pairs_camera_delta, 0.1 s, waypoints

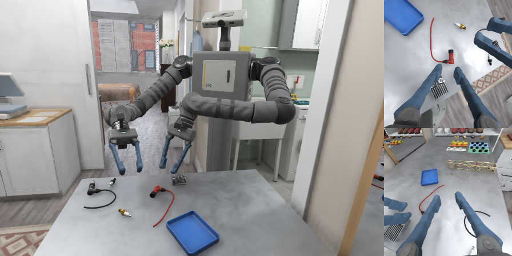R -205 134 705, 38 73 -57, -86 5 -51, 40. L -86 146 784, -34 94 -8, -89 -30 34, 33. Camera 456, 3 -96 -29

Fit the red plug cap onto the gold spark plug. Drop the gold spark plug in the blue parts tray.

R: position x=-9 y=+35 z=-19 rotation rx=-0.4 ry=+1.7 rz=-2.3 | L: position x=-21 y=+19 z=-15 rotation rx=-9.4 ry=-3.7 rz=-2.5
